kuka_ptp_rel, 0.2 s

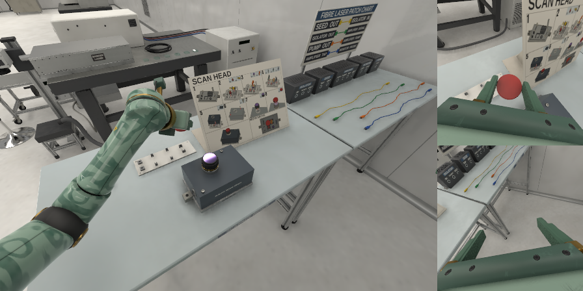R joints 77 106 -85 119 58 -46 -110, 431 -566 187, 72 -26 -65, -34 -94 0, 110. L joints 47 20 -31 107 51 -106 -118, 609 159 179, 73 -9 -68, -13 -99 -1, 51. Torso joints 351. Base. Camera 143 6 532, 72 5 -69, 7 -100 0

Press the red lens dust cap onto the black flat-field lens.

R: PTP_REL {A1 0.03, A2 0.06, A3 0.17, A4 0.07, A5 0.22, A6 -0.13, A7 -0.10}
L: PTP_REL {A1 -2.21, A2 -2.47, A3 -2.11, A4 6.73, A5 1.17, A6 -6.66, A7 4.84}
L: GRIP(41.0)
SET_torso({t1 -0.8})
